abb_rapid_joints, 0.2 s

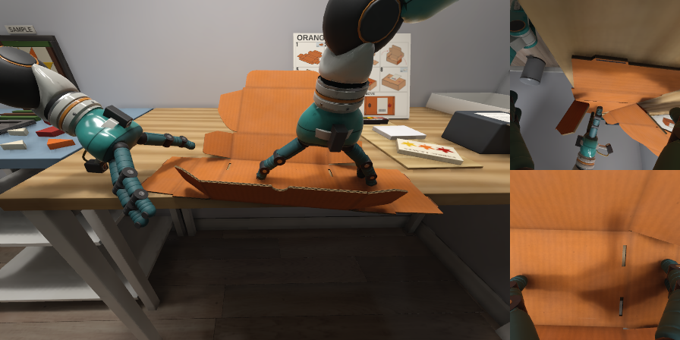R joints 112 49 -110 110 -105 57 3, 475 -108 802, 22 -2 -98, -4 -100 1, 126, tips 0 -96 130, 12 92 135, -12 98 131. L joints 80 73 -86 101 -39 36 6, 459 130 822, 0 -77 -64, 100 -1 1, 126, tips 0 102 126, 12 -101 129, -12 -101 129. Torso joints 439. Base. Head 0 32. Camera 192 0 999, 85 0 -53, 0 -100 0
T_ROB_R: MoveAbsJ [111.9,49.2,-109.5,110.4,-105.5,56.5,3.1], vmax, fine, tool0;
T_ROB_R: g_MoveTo 126.1;
T_ROB_R: Set_thumb [0.0,-96.0,130.5];
T_ROB_R: Set_index [11.5,91.7,135.4];
T_ROB_R: Set_middle [-11.5,97.8,131.4];
T_ROB_L: MoveAbsJ [79.9,72.9,-86.0,101.4,-38.5,35.5,5.8], vmax, fine, tool0;
T_ROB_L: g_MoveTo 126.1;
T_ROB_L: Set_thumb [0.0,101.6,125.7];
T_ROB_L: Set_index [11.5,-101.3,129.2];
T_ROB_L: Set_middle [-11.5,-101.4,129.2];
Set_torso [438.7];
Set_base [0.0,0.0,0.0];
Set_head [0.0,31.9];

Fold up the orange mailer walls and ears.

T_ROB_R: MoveAbsJ [110.9,49.5,-110.5,111.2,-107.7,54.8,0.3], vmax, fine, tool0;
T_ROB_R: Set_thumb [0.0,-83.9,138.5];
T_ROB_R: Set_index [11.5,86.2,138.4];
T_ROB_R: Set_middle [-11.5,87.4,138.4];
T_ROB_L: MoveAbsJ [80.6,72.3,-86.3,101.5,-39.1,35.0,6.7], vmax, fine, tool0;
T_ROB_L: Set_thumb [0.0,102.6,124.4];
T_ROB_L: Set_index [11.5,-101.7,129.0];
T_ROB_L: Set_middle [-11.5,-102.8,127.6];
Set_torso [437.5];
Set_base [0.0,-0.2,0.0];
